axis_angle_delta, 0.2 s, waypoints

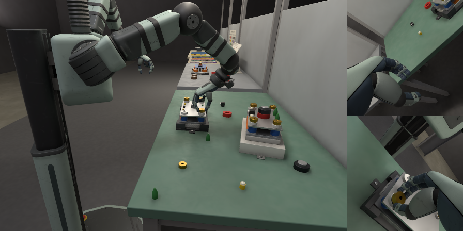R 477 -118 941, 0 -1 -100, -87 49 0, 18, tips 12 25 104, 21 55 105, 4 54 105, -8 34 52. L 374 390 1015, 0 -1 -100, -94 34 -1, 37, tips 12 -15 105, 20 -64 105, 5 -64 105, -8 -34 55. Base. Camera 53 -863 1248, 34 86 -37, 93 -37 1

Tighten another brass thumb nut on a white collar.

right position: -0.1 -0.2 0.0; rotation: 0.01 -0.01 -1.00 27.5; gripper: 0.3; thumb: 0.4 1.9 -0.7; index: -0.2 -1.2 -0.4; middle: 0.0 -0.8 -0.3; ring: 0.0 0.0 -0.2
left position: 0.0 -0.1 0.1; rotation: 0.80 0.31 -0.51 0.4; gripper: 3.8; thumb: 0.0 0.0 0.0; index: 0.1 0.0 0.1; middle: 0.0 0.0 0.0; ring: 0.0 0.0 -0.1
base: -0.1 0.0 0.0
